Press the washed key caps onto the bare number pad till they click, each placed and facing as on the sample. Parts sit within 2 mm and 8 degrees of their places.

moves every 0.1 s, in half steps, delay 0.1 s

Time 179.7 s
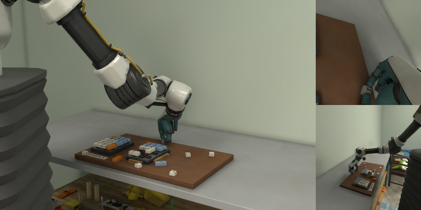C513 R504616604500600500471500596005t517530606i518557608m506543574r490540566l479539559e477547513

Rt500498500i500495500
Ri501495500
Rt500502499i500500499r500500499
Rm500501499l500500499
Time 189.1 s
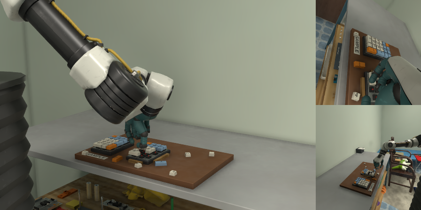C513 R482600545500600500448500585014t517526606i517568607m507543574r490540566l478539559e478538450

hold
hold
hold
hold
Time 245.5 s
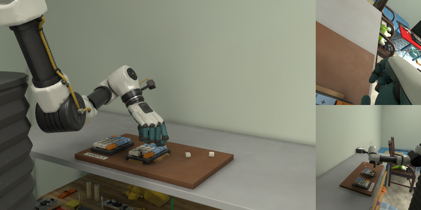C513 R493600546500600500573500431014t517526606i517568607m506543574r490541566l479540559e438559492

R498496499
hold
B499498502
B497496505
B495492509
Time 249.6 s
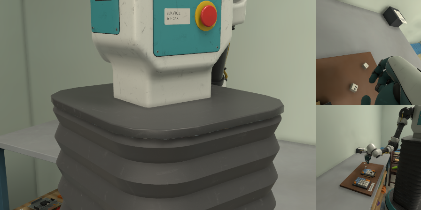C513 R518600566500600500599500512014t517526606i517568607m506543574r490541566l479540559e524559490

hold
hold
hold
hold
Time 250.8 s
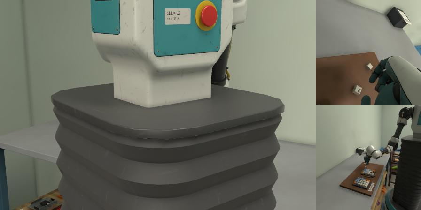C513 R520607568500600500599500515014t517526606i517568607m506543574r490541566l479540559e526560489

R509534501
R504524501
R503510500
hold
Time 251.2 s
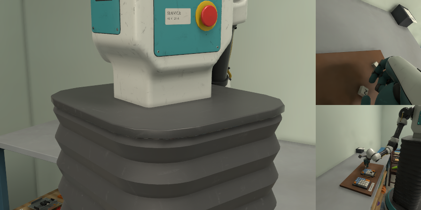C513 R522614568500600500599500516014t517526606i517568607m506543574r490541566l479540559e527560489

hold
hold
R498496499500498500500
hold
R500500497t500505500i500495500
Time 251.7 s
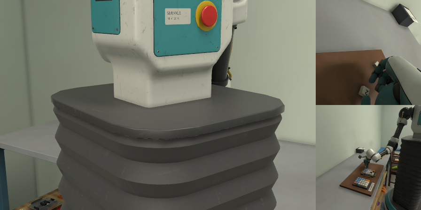C513 R522614568500600500599500517014t517526606i517568607m506543574r490541566l479540559e527560489

R500508497
R498510496
Ri500495500
R498498499t500501500
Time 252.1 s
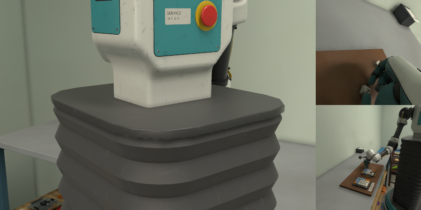C513 R522616568500600500599500517007t517531606i518563608m506543574r490541566l479540559e527560489

Rt500501500i500495500
Rt500503500i500495500
Rt500503500i500495500
Rt500500499i500499499
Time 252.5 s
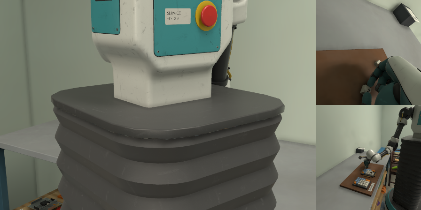C513 R522615568500600500599500517004t517532607i518559608m506543574r490541566l479540559e527560489

Rm500500499r500500499
Rl500500499
Rt500501500i500499500m500500498
Rr500500499
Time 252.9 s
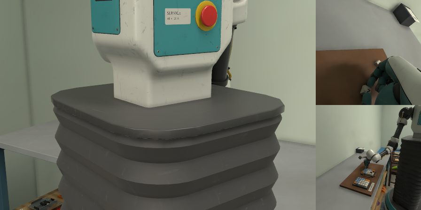C513 R522616568500600500599500517004t517532606i518559608m506543573r490541565l478540559e527560489

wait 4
R498498499
hold
hold
R496488499500492500500
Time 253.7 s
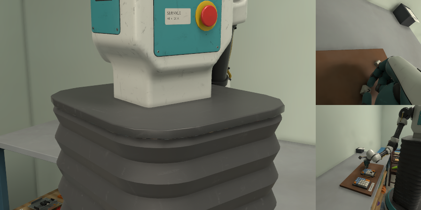C513 R522615568500600500599500517004t517532607i518559608m506543572r490540564l478540558e527560489

R494476498500482500500
R487474498500460500500
R479480495502440501500
R475488494503424500500
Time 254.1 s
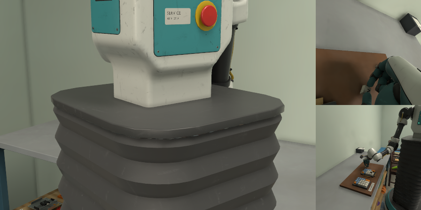C513 R520612568500600500591500541004t517532607i518559608m506543572r490540564l478540558e530561484

R472492495501416498500
R471496497500412500500
R469496495500412500500
R471490497502412501500
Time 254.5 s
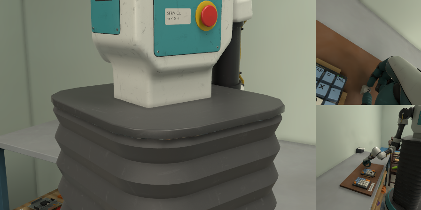C513 R514611567500600499554500584004t517532607i518559608m506543572r490540564l478540558e537563474

R468484497502410501500
R468476497502412501500
R468474497502412501500
R468476497499412502500
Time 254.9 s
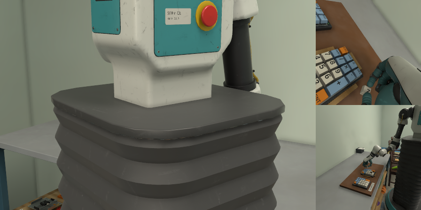C513 R508608567501600500496500600004t517532607i518559608m506543572r490540564l478540558e548562472

R468482497499410502500
R466488496499412502500
R466496496499412502500
R466496496499410502500
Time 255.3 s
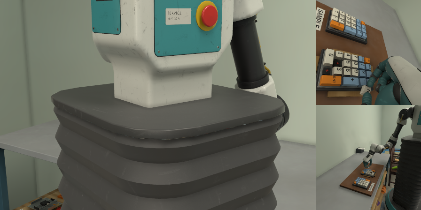C513 R502606566501600500440500580004t517532607i518559608m506543572r490540564l478540558e557558479

R466496496499412502500
R466496496499412502500
R466498496499410502500
R466496496499410502500
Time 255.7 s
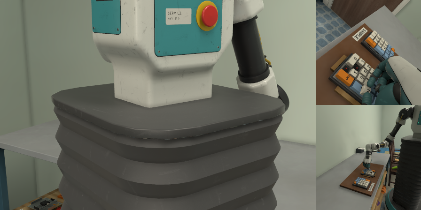C513 R496606565500600501405500531004t517532607i518559608m506543572r490540564l478540558e557554490

R466496496497410500500
R466494493497412500500
R466494493498412499500
R466496493500410500500
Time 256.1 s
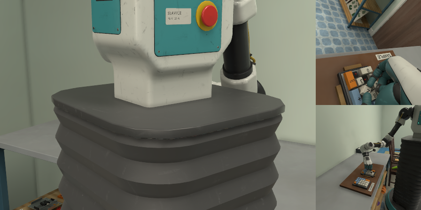C513 R489606565500600501404500472004t517532607i518559608m506543572r490540564l478540558e544553502

R467496492500412500500
R470498491498418499500
R474500492498428499500
R480502493498448499500
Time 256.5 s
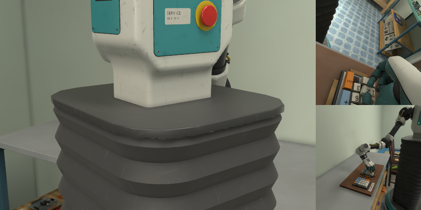C513 R483607564500600500434500425004t517532607i518559608m506543572r490540564l478540558e524548511

R489502495498470499500
R496500495500488500500
R500498497501496498500
hold
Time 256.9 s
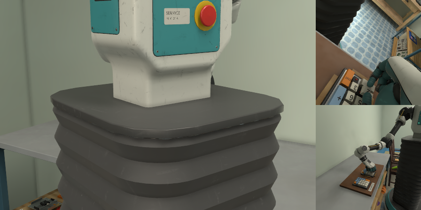C513 R482607563500600500445500417004t517532607i518559608m506543572r490540564l478540558e519546513

hold
R500496497
R501498496500502500500
R503498495500504500500
R505500496500504500500
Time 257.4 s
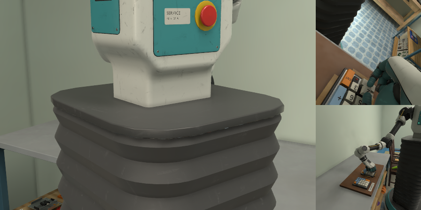C513 R482608563500600500444500417004t517532607i518559608m506543572r490540564l478540558e519547513

R504502498
R502506497
R500508497
R500506497
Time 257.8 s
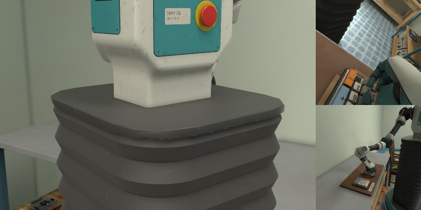C513 R483609563500600500443500418004t517532607i518559608m506543572r490540564l478540558e519547512

R500502497
R500500497
hold
hold
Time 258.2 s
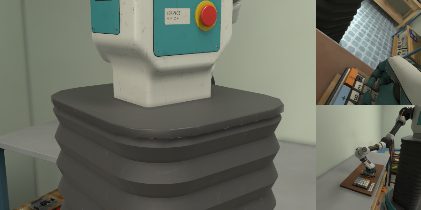C513 R483610563500600500443500418004t517532607i518558608m506543572r490540564l478540558e519547513

Rt501500499
Rt501500500
Rt500499500i500501500
Rt499497500i499504500
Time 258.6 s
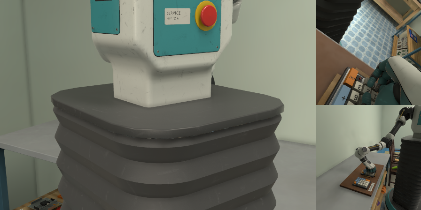C513 R483610563500600500443500418004t518532607i518558608m506543572r490540564l478540558e519547513

Rt499494501i499506500
Rt499492501i498511500m500500501r500500501l500500501
Rt500492501i499510500m500500502
Rt500494500i499508500
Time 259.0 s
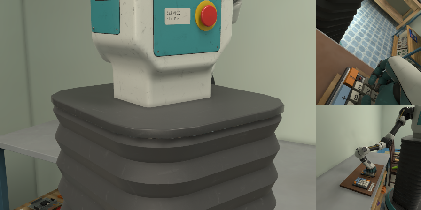C513 R483610563500600500443500418016t517525607i517568607m506543573r490540565l478540559e519547513

Rr500500501
R500496497
R500494497t500499500i500500501
R500490497t500501500
R500488497t500504499i500497500
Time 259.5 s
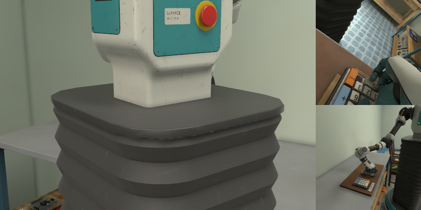C513 R483610563500600500443500418021t517522607i517571608m506543574r490540566l478540559e519547512

Rt500504500i500497500
R500494497i500497500
Rt500502500
hold
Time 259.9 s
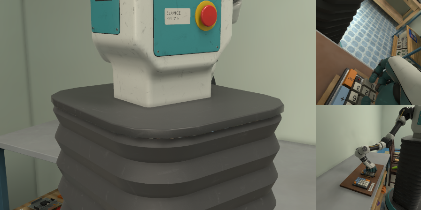C513 R483609563500600500443500418014t517526606i517568608m506543574r490540566l478540559e519547512

hold
R491496489497500505500
R485496480493500507500
R485500480492500504500
R490502486495500504500
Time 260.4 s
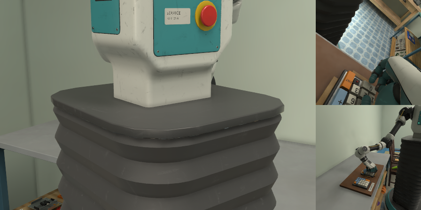C513 R481609561497600497443496418014t517527606i517568608m506543574r490540566l478540559e519547512

R496508492
R498512496
R500514497
R501516496
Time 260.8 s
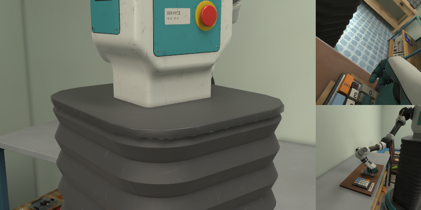C513 R480610560496600495443494418013t517527605i517568608m506543574r490540566l478540559e518547512

R499514494
R499514494t501498503
hold
Rt501497505
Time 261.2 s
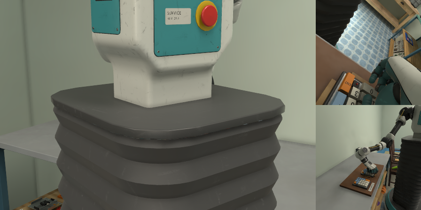C513 R480611560496600497443495418012t517528603i517568608m506543574r490540566l478540559e518547512

hold
R500506493t500496505
R500492493
R502484494497504500500t500495505
R506478499498512499500
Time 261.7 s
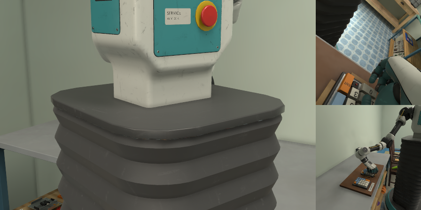C513 R480610560496600496443495418014t517526607i517568608m506543574r490540566l478540559e519547512

R514478500498528499500t500498501
R526482501500548500500t500502498
R538488502500568500500t500503497
R543492505500580500500
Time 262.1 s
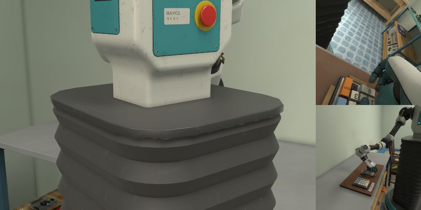C513 R483607560496600496425495434016t517524608i517568608m506543574r490540566l478540559e533551507

R544496506500586500500
R543498505502586501500
R543498505502588501500
R544496506501588498500
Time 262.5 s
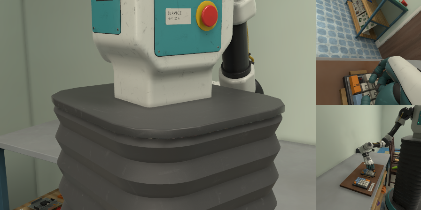C513 R492606562496600499401495485014t517526606i517568608m506543574r490540566l478540559e555552497

R544496506501588498500
R544498506501586498500
R544498506502588501500
R544498506503586500500
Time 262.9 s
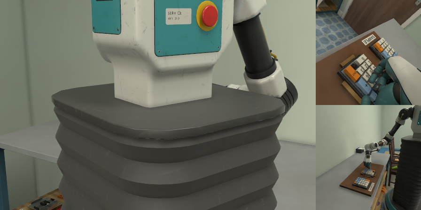C513 R501606564497600501410497544014t517526606i517568608m506543574r490540566l478540559e567552485

R544498506501588498500
R544498506500588497500
R541498507500588497500
R543500505500588497500
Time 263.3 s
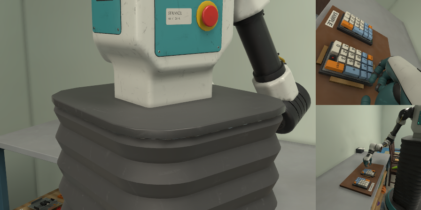C513 R510606565498600502450497586014t517526606i517568608m506543574r490540566l478540559e566555475

R544500506500588497500
R544500506500588497500
R543498508500588497500
R543500505500588497500
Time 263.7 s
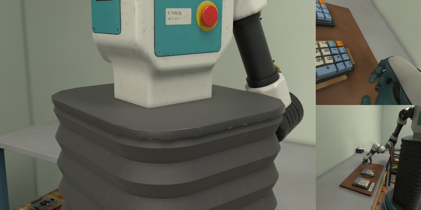C513 R519606566499600502507498600014t517526606i517568608m506543574r490540566l478540559e558558471

R543498505500588497500
R543500505497590498500
R541498507497588498500
R541498507498588499500
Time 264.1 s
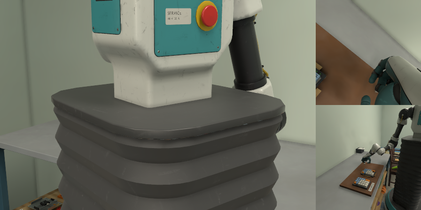C513 R528606567500600501562499579014t517526606i517568608m506543574r490540566l478540559e550560476

R541500504498588499500
R541506504498590499500
R538516505497586498500
R535526505498578499500
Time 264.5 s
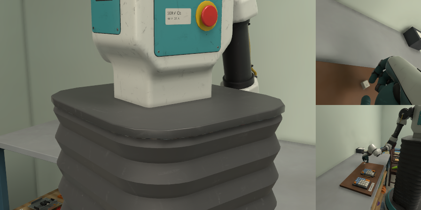C513 R536608568500600501595500530014t517526606i517568608m506543574r490540566l478540559e544559487

R528528502498560499500
R519524501498538499500
R507514500500518500500
R501506498
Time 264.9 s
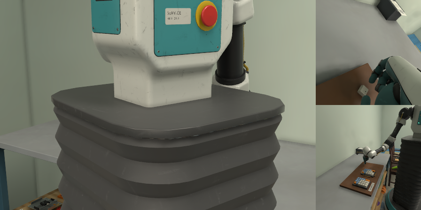C513 R541613569500600500600500494014t517526606i517568608m506543574r490540566l478540559e541557494

hold
hold
hold
R500504497t500504500i501495500
